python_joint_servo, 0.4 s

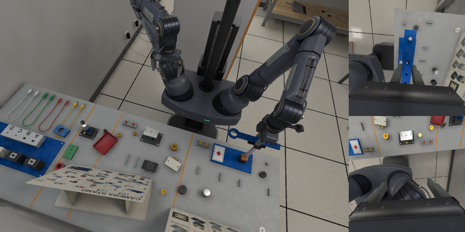R joints -40 -31 4 125 -13 100 42, 155 -201 353, 0 0 -100, 0 -100 0, 110. L joints 9 -5 8 118 -21 68 97, 317 277 268, 0 0 -100, 100 0 0, 25. Torso joints 520. Base. Camera 778 -17 1002, -52 -10 -85, -29 95 7
right.servo_j([-0.691, -0.547, 0.062, 2.182, -0.228, 1.738, 0.727])
right.gripper.move(0.110)
left.servo_j([0.157, -0.088, 0.137, 2.062, -0.365, 1.186, 1.695])
left.gripper.move(0.025)
torso.move(0.520)
base.move(0.000, 0.000, 0.000)

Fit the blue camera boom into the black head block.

left.servo_j([0.166, -0.067, 0.127, 2.094, -0.377, 1.131, 1.700])
left.gripper.move(0.000)
